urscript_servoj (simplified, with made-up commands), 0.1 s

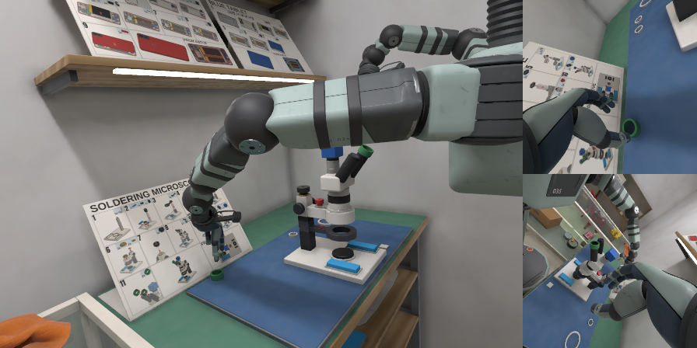R joints 159 56 46 104 60 -60 -113, 397 -243 413, -1 0 -100, 9 100 0, 38, tips 13 14 105, 20 64 105, 5 64 105, -8 34 55. L joints 95 30 48 60 17 -25 -87, 641 213 87, 1 2 -100, -67 75 1, 47, tips 13 -9 104, 20 -69 105, 5 -69 105, -8 -34 56. Torso joints 782. Base. Camera 41 677 420, 65 -74 -18, -76 -65 -11
right: servoj([2.7745, 0.9794, 0.8107, 1.8086, 1.0548, -1.0534, -1.9687])
right: rq_move(135)
right: set_thumb([0.013, 0.014, 0.105])
right: set_index([0.020, 0.064, 0.105])
right: set_middle([0.005, 0.064, 0.105])
right: set_ring([-0.008, 0.034, 0.055])
left: servoj([1.6588, 0.5311, 0.8410, 1.0399, 0.2915, -0.4420, -1.5263])
left: rq_move(105)
left: set_thumb([0.013, -0.009, 0.104])
left: set_index([0.020, -0.069, 0.105])
left: set_middle([0.005, -0.069, 0.105])
left: set_ring([-0.008, -0.034, 0.056])
set_torso([0.782])
set_base([0.000, 0.000, 0.0000])

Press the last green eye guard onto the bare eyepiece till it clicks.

right: servoj([2.7758, 0.9807, 0.8106, 1.8099, 1.0558, -1.0536, -1.9688])
right: set_thumb([0.013, 0.013, 0.105])
left: servoj([1.5491, 0.4843, 0.8534, 0.8814, 0.2360, -0.4883, -1.5014])
left: rq_move(104)
left: set_middle([0.005, -0.070, 0.105])
